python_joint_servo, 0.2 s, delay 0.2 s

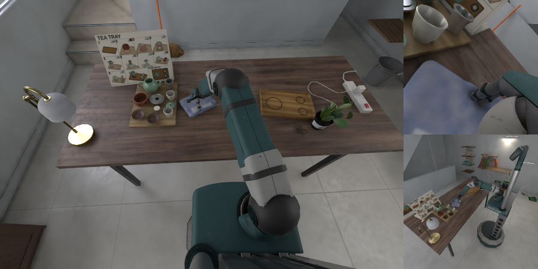R joints -16 68 74 2 0, 713 204 24, -2 -1 -100, 96 28 -2, 96, tips 15 -12 123, 21 105 125, 4 107 125. Torso joints 663. Base. Head 0 60. Camera 6 174 848, 50 0 -87, 0 -100 0
arm.servo_j([-0.280, 1.180, 1.298, 0.042, -0.002])
arm.gripper.move(0.096)
arm.move_thumb(0.015, -0.012, 0.123)
arm.move_index(0.021, 0.105, 0.125)
arm.move_middle(0.004, 0.107, 0.125)
torso.move(0.663)
base.move(0.000, 0.000, 0.000)
head.move(0.002, 1.047)

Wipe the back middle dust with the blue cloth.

arm.servo_j([-0.145, 1.148, 1.377, 0.008, 0.001])
arm.move_thumb(0.015, -0.011, 0.123)
arm.move_index(0.021, 0.107, 0.124)
